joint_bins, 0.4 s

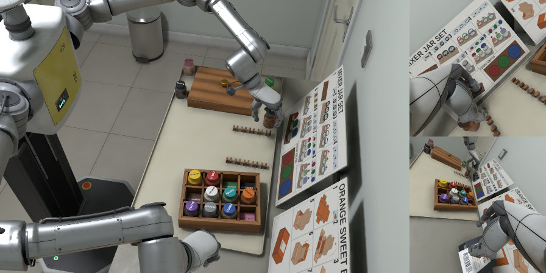R joints 74 91 -75 98 124 -53 -41, 614 -443 194, -1 0 -100, 57 82 0, 32, tips 13 17 134, 16 84 135, 7 47 80, -11 44 72. L joints 85 49 -89 79 -111 43 -133, 752 118 107, 5 -2 -100, -97 25 -6, 34, tips 13 -16 134, 16 -86 136, 7 -47 80, -11 -43 71. Torso joints 743. Base. Camera 694 -827 1099, -11 64 -76, 99 16 0

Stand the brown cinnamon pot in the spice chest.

128 128 128 128 128 128 127 77 128 128 128 128 128 128 128 128 128 128 128 128 116 145 129 115 144 115 99 85 128 128 128 128 128 128 128 128 128 128 128 128 128 128 128 128
